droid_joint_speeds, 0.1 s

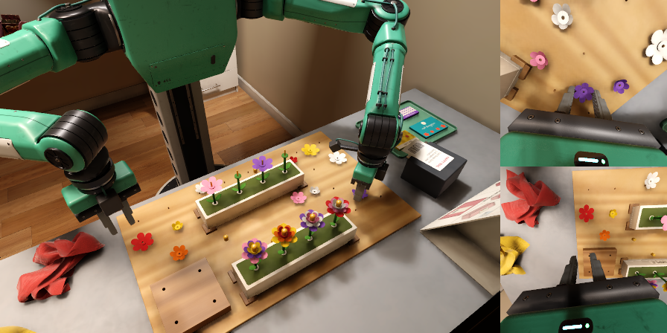R joints 95 60 -93 109 -87 90 -139, 549 -319 204, 0 0 -100, -15 99 0, 25. L joints 82 43 -102 88 85 -73 77, 630 262 26, -1 0 -100, -50 87 0, 36. Torso joints 637. Base. Camera 1005 -261 709, -64 32 -70, 49 87 -5

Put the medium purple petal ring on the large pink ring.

[0.00, 0.00, 0.00, 0.00, 0.00, 0.00, 0.00, 0.77, 0.16, 0.05, 0.11, 0.24, 0.07, -0.19, -0.02, 0.70, 0.001, 0.000, 0.000, 0.00]
